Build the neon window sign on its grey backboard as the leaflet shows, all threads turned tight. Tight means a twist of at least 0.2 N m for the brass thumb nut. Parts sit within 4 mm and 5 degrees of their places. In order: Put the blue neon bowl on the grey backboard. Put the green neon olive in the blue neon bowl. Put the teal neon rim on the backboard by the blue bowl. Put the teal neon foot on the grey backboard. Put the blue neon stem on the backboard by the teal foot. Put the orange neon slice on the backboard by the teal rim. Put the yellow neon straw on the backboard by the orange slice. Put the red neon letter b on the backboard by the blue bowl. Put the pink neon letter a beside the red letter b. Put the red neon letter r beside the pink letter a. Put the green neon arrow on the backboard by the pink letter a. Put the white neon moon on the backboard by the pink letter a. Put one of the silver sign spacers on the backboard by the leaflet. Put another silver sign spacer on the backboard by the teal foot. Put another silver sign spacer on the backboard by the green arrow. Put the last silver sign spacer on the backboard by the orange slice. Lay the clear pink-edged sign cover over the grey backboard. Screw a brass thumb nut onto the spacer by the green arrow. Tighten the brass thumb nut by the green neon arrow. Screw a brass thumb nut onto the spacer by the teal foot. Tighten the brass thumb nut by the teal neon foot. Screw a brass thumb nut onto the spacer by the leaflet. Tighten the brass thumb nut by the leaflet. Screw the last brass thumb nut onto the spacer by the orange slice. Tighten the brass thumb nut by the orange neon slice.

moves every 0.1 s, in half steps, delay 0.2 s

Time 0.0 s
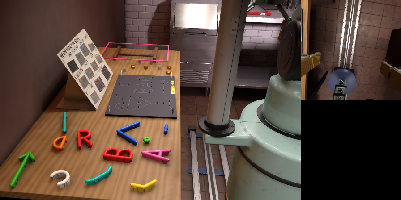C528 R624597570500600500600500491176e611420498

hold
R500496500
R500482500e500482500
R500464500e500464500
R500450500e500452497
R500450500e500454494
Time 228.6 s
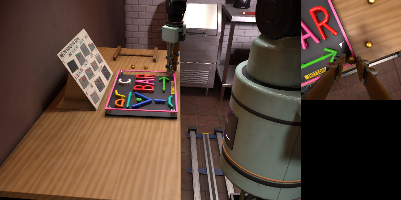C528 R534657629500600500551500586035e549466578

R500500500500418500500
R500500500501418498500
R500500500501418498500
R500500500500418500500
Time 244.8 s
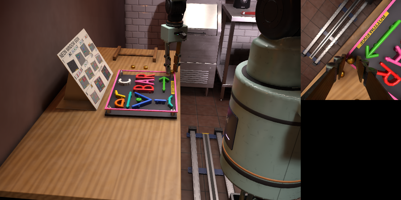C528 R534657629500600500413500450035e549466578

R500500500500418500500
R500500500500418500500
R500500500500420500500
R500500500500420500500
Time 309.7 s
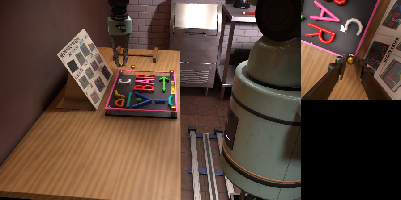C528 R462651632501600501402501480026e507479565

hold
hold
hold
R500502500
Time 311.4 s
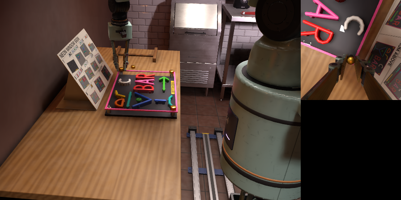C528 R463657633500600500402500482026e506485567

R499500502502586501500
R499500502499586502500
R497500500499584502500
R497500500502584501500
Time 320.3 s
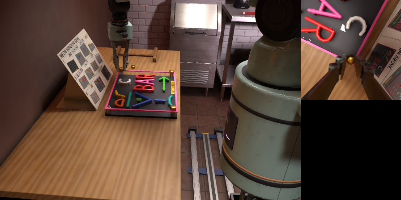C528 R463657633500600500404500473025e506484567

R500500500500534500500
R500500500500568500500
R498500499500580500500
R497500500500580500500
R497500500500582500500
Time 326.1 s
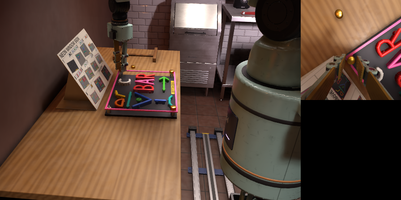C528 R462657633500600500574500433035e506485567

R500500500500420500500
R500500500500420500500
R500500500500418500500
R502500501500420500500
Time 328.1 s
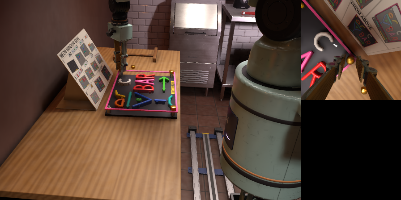C528 R462657633500600501427500568035e506484567

R500500500500418500500
R500500500500418500500
R500500500500420500500
R500500500500430500500
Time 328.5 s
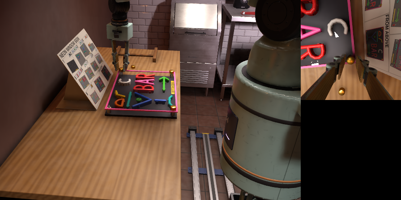C528 R462657633500600500402500521035e506484567

R500500500500458500500
hold
hold
R500500500500502500478
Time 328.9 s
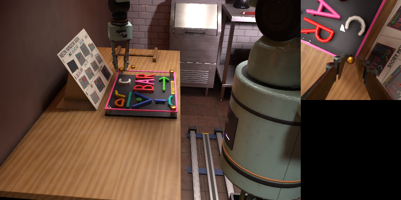C528 R463657633500600500404500472035e506484567

hold
hold
hold
hold
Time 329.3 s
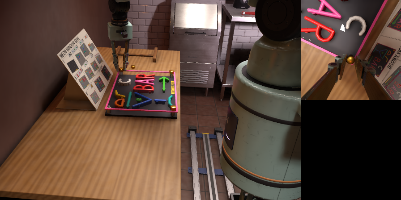C528 R463657633500600500404500473026e506484567

hold
R498500499500534500500
R498500499500568500500
R498500499500582500500
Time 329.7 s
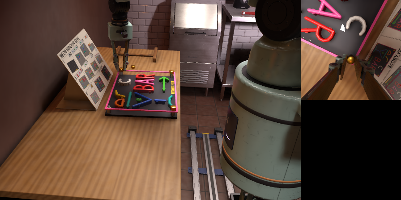C528 R463657633500600500402500482025e506484567

R498500499500582500500
R498500499500582500500
R498500499500582500500
R497500500500582500500
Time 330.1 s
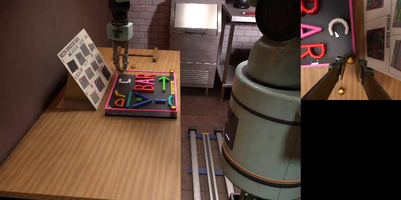C528 R463657633500600500406500534025e506484567

R497500500499582502500
R497500500499582502500
R497500500500582500500
R497500500500584500500
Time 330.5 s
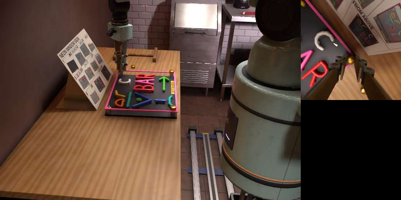C528 R463657633500600500442500582025e506485567

R496500499502584501500
R497500500500582503500
R496500502500582503500
R496498502499584502500
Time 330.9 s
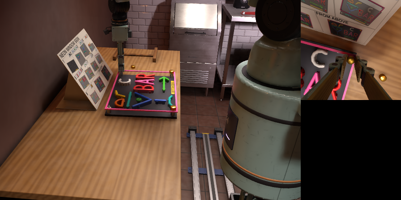C528 R463657632500600501500499600025e506485567

R496498502500584500500
R496498502500582500500
R496498502502582501500
R497498503502582501500
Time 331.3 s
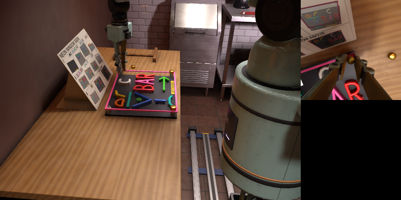C528 R463657632501600500563500577025e506485567

R497498503502582501500
R497498503502582501500
R497498503502584501500
R497498503502584501500
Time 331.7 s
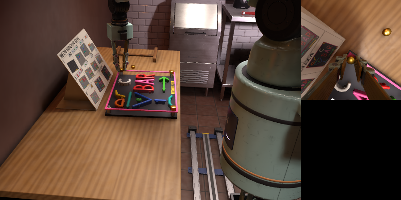C528 R463657632501600500594500535025e506485567

R497498503502582501500
R497498503502582501500
R497498503502582501500
R499498502502582501500
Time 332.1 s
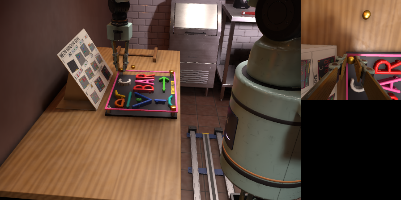C528 R463657632500600500595500467025e506485567

R499498502502584501500
R499498502502584501500
R499498502500582500500
R500498503502580501500
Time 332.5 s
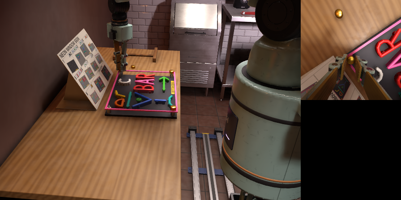C528 R463657632500600500564500423025e506485567

R500498503502580501500
R499498502502582501500
R499498502500582500500
R499498502500582500500
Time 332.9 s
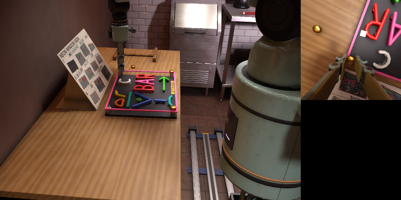C528 R463657633500600500509500400025e506485567

R500498500502582501500
R500498500502580501500
R500498500500570500510
R500498500500542500500
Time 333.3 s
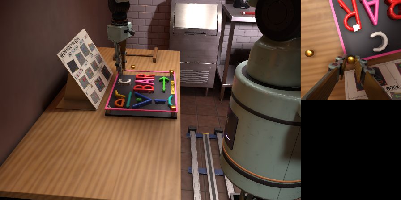C528 R463657633500600500450500413025e506485567

hold
R500498500500500500500
hold
hold
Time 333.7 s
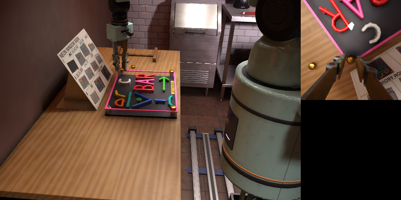C528 R463657633500600501429500429035e506484567

hold
hold
R500500500500466500500
R500500500500432500500
R500500500500418500500
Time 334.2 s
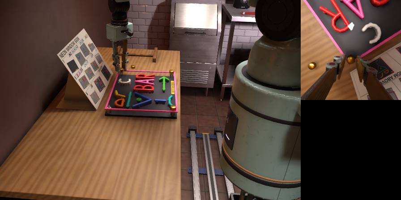C528 R462657633500600500430500429035e506484567

R500500500500418500500
R500500500500418500500
R500500500500418500500
R500500500500418500500
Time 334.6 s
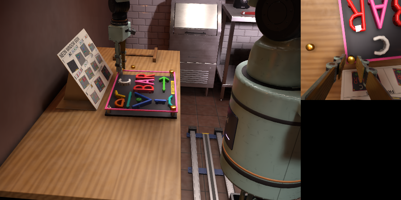C528 R462657633500600500477500403035e506484567

R500500500500420500500
R500500500500420500500
R500500500500420500500
R500500500500418500500
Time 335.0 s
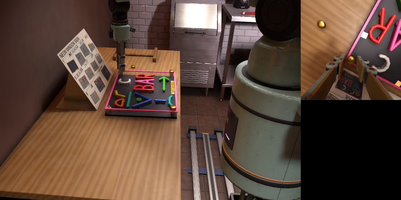C528 R462657633500600500537500407035e506484567

R500500500500418500500
R500500500501420498500
R500500500501420498500
R500500500500420500500
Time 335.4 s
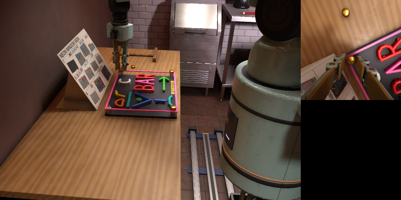C528 R462657633499600500584501445035e506484567

R500500500498418499500
R500500500500418500500
R500500500500420500500
R503500500500420500500
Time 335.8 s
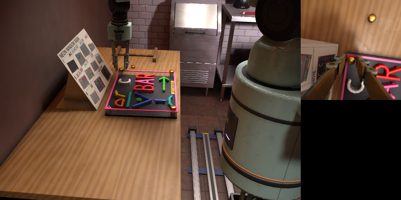C528 R463657633500600500600500503035e506485567

R500500500500418500500
R500500500500418500500
R500500500500420500500
R500500500500420500500
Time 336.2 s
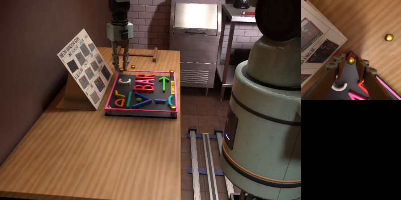C528 R463657633500600500580500560035e506484567

R500500500500420500500
R500500500500418500500
R500500500500418500500
R500500500501418498500
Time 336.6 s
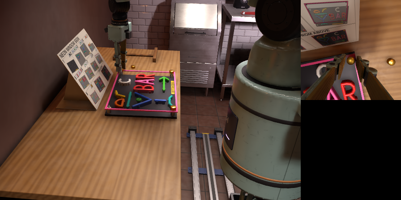C528 R463657633500600500525500597035e506485567

R500500500501420498500
R500500500500420500500
R500500500500420500500
R500500500500418500500
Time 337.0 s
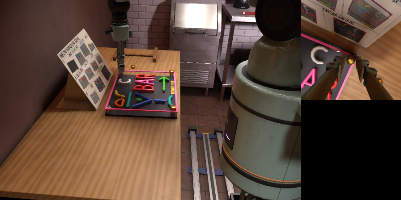C528 R463657633500600500472500596035e506484567

R500500500500418500500
R500500500500418500500
R500500500500420500500
R500500500500420500500
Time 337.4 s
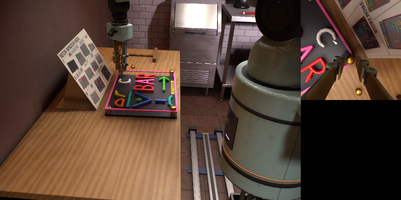C528 R462657633500600500422500563035e506484567

R500500500500418500500
R500500500500418500500
R500500500500430500500
R500500500500460500500
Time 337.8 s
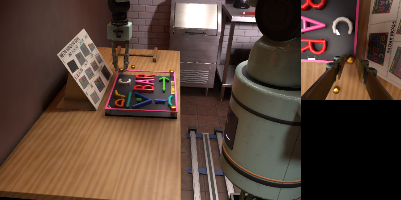C528 R463657633500600500400500506035e506484567

hold
hold
R500500500500502500478
hold
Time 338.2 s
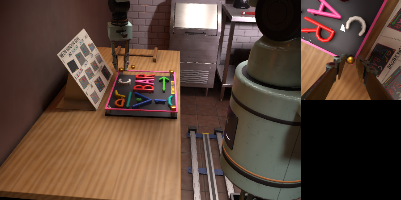C528 R462657633500600500404500473035e506484567

R500500500500500500500
hold
hold
hold
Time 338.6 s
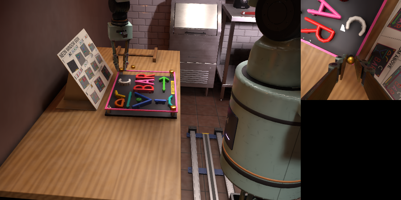C528 R463657633500600500404500474026e506484567

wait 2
R499500502500534500500
R499500502500568500500
R499500502500582500500
R497500500500582500500
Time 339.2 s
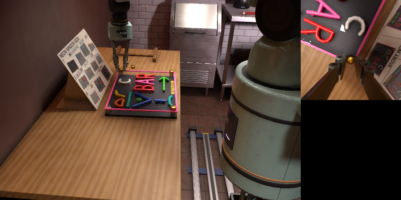C528 R463657633500600500402500482026e506484567

R497500500500582500500
R497500500500582500500
R497500500500582500500
R497500500502584501500
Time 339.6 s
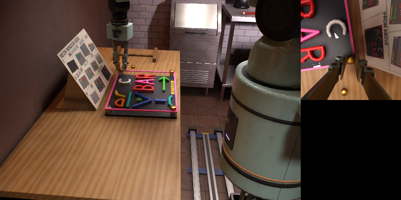C528 R463657633500600500412500548026e506485567

R497500500502584501500
R497500500500582500500
R497500500499582502500
R497500500500582503500
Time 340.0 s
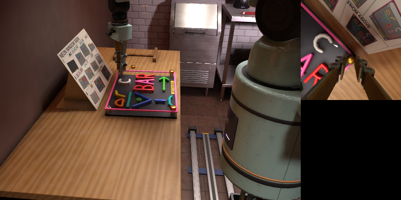C528 R463657633501600501450500586026e506484566

R499500502500582503500
R497500500500582500500
R497500500500584500500
R497500500500582500500
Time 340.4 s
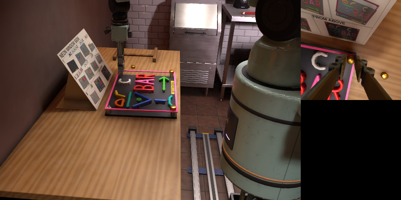C528 R463657633500600500515500599026e506485567

R499500502500582503500
R499500502502584501500
R499500502502582501500
R497500500502582501500
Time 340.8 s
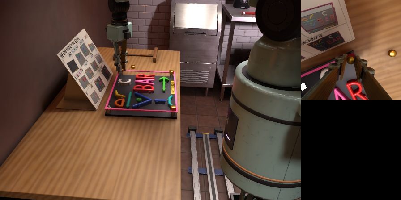C528 R463657632501600500563500577026e506485567

R499500502500582500500
R499500502500584500500
R499500502500584500500
R499500502502582501500
